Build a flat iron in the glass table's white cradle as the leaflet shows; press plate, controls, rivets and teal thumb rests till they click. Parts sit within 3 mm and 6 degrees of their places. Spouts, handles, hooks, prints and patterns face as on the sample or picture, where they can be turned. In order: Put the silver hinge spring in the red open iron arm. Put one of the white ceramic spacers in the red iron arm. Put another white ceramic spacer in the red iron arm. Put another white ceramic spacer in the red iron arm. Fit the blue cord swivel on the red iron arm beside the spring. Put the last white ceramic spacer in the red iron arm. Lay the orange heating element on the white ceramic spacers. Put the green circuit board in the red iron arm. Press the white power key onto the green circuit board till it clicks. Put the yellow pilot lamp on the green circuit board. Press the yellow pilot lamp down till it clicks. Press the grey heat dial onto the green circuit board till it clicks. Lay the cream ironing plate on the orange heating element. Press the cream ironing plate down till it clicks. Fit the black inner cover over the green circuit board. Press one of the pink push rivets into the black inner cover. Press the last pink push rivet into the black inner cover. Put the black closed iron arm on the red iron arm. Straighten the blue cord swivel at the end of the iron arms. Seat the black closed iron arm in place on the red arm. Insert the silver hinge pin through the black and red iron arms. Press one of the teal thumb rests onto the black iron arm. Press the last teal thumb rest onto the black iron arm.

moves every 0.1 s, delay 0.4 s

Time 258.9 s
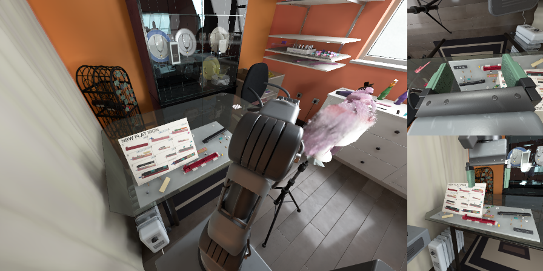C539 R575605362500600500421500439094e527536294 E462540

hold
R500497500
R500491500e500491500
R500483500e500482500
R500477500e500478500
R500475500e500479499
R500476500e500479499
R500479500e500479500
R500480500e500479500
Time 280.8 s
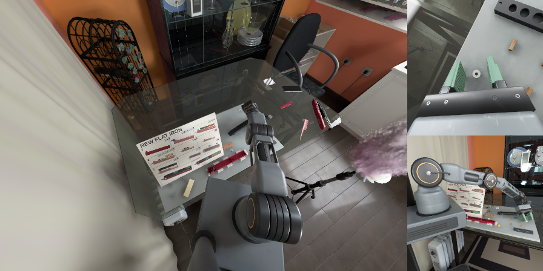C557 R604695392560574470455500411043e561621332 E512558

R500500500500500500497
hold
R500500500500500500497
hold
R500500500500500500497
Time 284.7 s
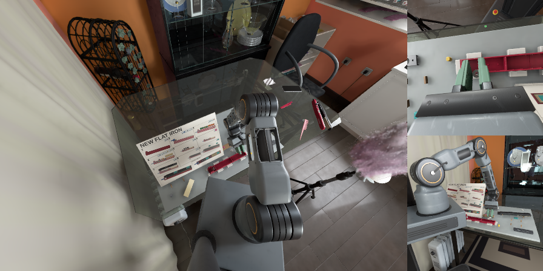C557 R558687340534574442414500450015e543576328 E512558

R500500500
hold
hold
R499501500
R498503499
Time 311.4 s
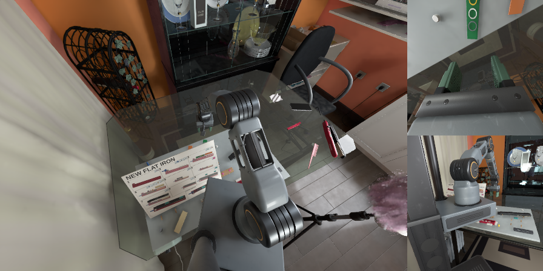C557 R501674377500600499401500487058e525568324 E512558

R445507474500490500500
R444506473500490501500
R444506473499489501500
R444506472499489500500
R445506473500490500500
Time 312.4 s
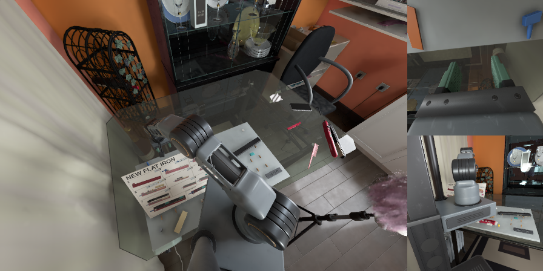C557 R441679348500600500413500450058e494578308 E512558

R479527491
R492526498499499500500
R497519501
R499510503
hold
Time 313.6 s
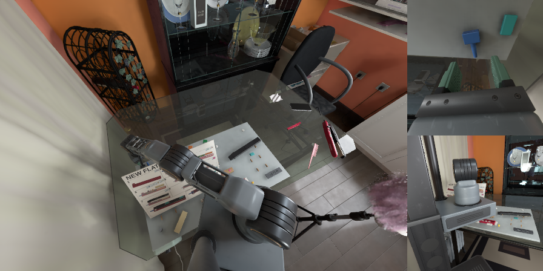C557 R415691334500600499422500437058e481606299 E512558

hold
hold
R499506502501501501464
R498511502
R498515501500501500500
R498516501500501500500
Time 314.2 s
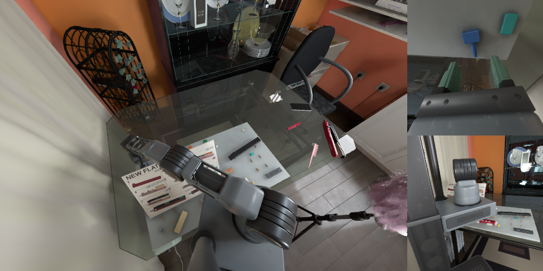C557 R415691335500600499422500437058e481607299 E512558

R499514502500501500500
R499511502
R499507502
hold
R498502502
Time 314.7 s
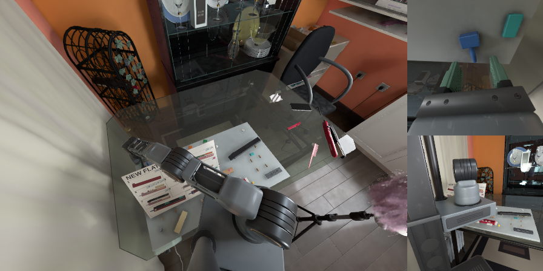C557 R415696335500600500421500438049e481611299 E512558

R498502502500500500478
hold
R499502501
hold
hold
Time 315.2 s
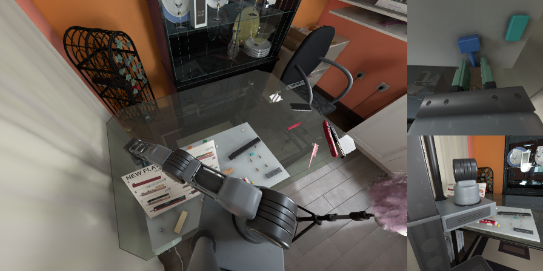C557 R415699335500600500421500438022e482614299 E512558

hold
hold
hold
hold
hold
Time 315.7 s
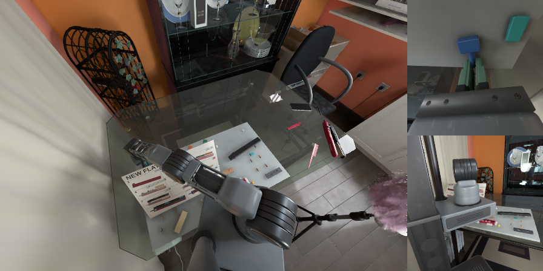C557 R415699335500600500421500438007e482614299 E512558

R498496502
R499490502
R500478502
R503470503500498500500
R514462506500493500500
R529462510499487499500
R539461513499484500500
R543463514500482500500
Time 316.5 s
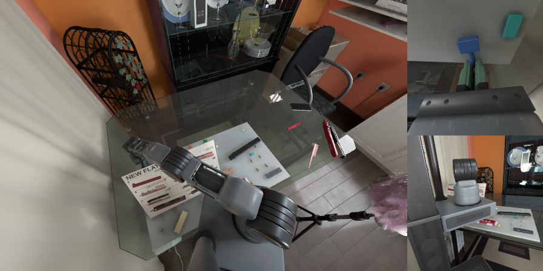C557 R415694335500600501421500438006e481608299 E512558

R543464513500481499500
R543464513500481499500
R543464511499481499500
R544464509499481499500
R545463505500480499500
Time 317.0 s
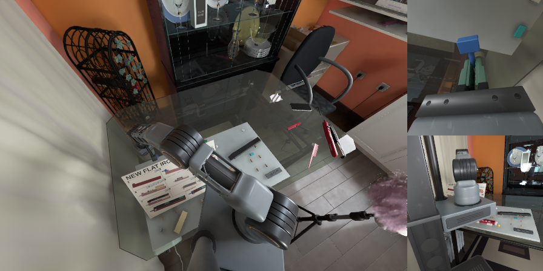C557 R430672339498600501438500422006e490577301 E512558

R545463502500480499500
R545463497500480499500
R544464493500480500500
R543464488499480500500
R542465485499480499500
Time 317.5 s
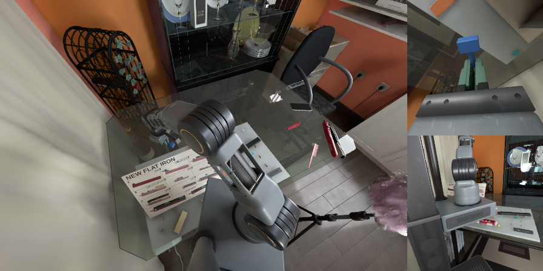C557 R454652343499600500469500405006e506555300 E512558

R541466481500481499500
R541466478500481499500
R541467477499481499500
R538469479499482499500
R533473482499484499500
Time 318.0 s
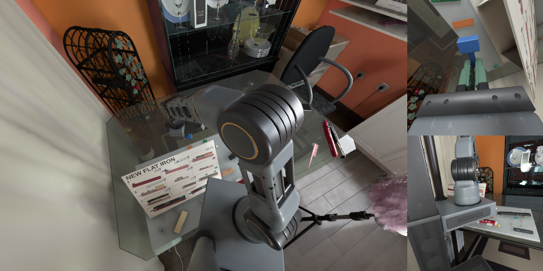C557 R477632338499600500506500400006e526537288 E512558

R527478485500487499500
R518485491500491500500
R511492495499495500500
R505497499
R501500501500499499500
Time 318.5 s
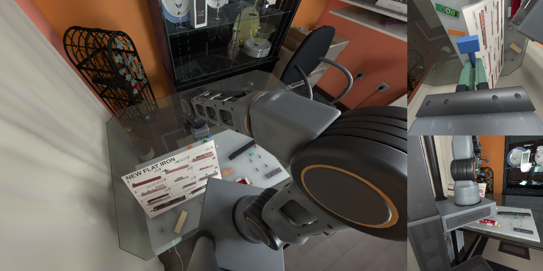C557 R498614326499600500538501407006e544529268 E512558

R499501502
hold
hold
hold
R500501502
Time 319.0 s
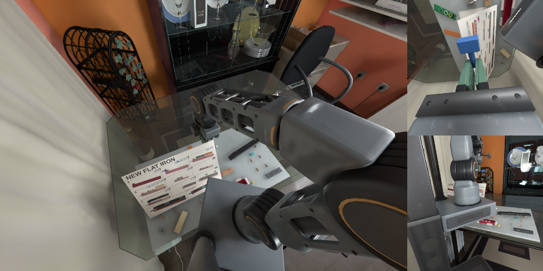C557 R504609322499600500546500411006e549528261 E512558

hold
hold
R500501502
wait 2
B497500500
B487500498
B473500496
B460500493
R498500499500500500500 B449501491
B442501490
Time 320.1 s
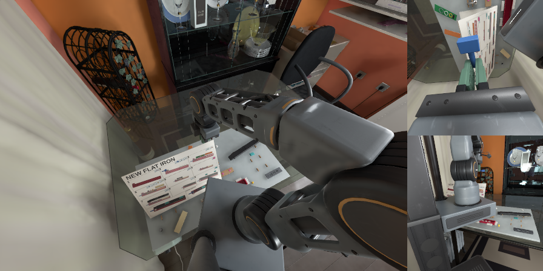C557 R504609322499600500546500411006e549528261 E512558

B441501491
B441501493
B443501493
R500502504 B452500494
B464500496
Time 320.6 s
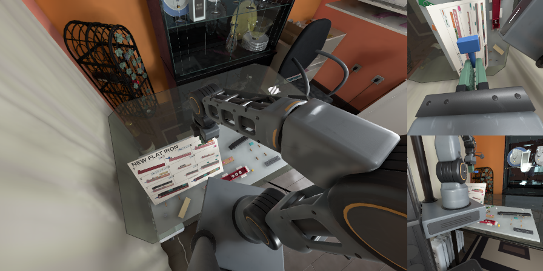C558 R503610318499600499546499411006e549528253 E512558

B476500497
hold
hold
hold
hold
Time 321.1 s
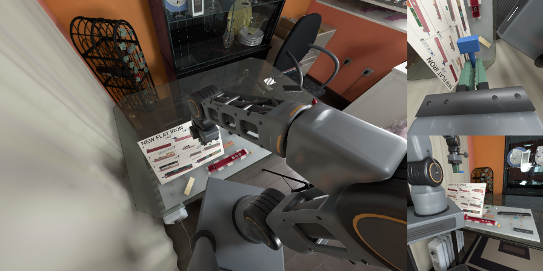C557 R503609318499600500546500411006e550528255 E512558

hold
R501503499 B500500500
R501508499
R500519499
R500532499
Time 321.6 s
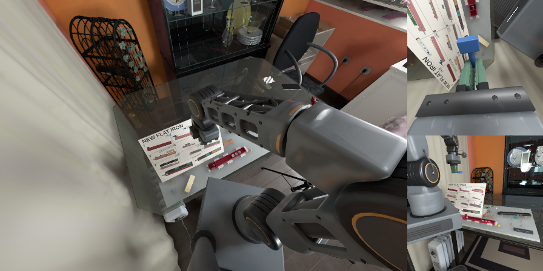C557 R503609318499600500546500411006e550528254 E512558

R500544500
R500552500
R500556500
R500558500
R500557500
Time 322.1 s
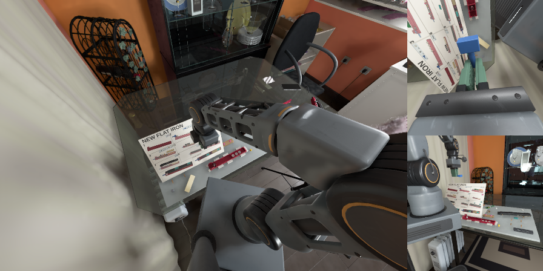C557 R503617317499600500546500411006e548528257 E512558

R501557500
R500557501
R500557500
R500555500
R500549500
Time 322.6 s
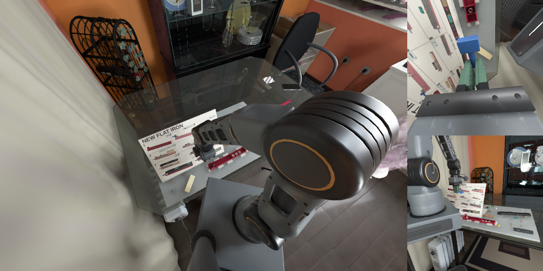C557 R503647317500600499546500411006e535531275 E512558

R501541500
R501531500
R500521500
R500513500
R500506500
